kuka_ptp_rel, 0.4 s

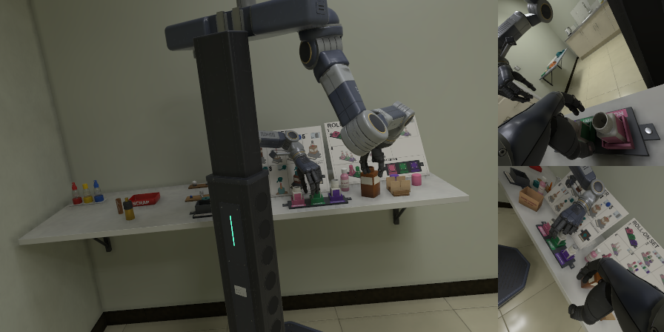R joints -59 -40 67 105 72 -72 -71, 302 -274 141, 0 0 -100, 49 87 0, 49, tips 15 15 124, 24 79 126, 7 79 125, -10 40 66, -22 39 59. L joints 37 17 -78 73 67 -77 -99, 281 -28 54, -7 -19 -98, 54 82 -20, 60, tips 15 -9 125, 24 -84 125, 7 -84 125, -10 -40 64, -21 -39 60. Torso joints 750. Base. Camera -987 -716 532, 77 59 -24, 58 -80 -12

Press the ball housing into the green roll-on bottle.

R: PTP_REL {A1 0.29, A2 -0.06, A3 -0.26, A4 0.09, A5 0.00, A6 0.10, A7 -0.12}
L: PTP_REL {A1 1.40, A2 -0.36, A3 -0.76, A4 3.55, A5 -2.19, A6 -1.30, A7 3.02}
L: GRIP(60.3)
L: SET_ring({ring_x 0.4, ring_y 0.7, ring_z 1.2})
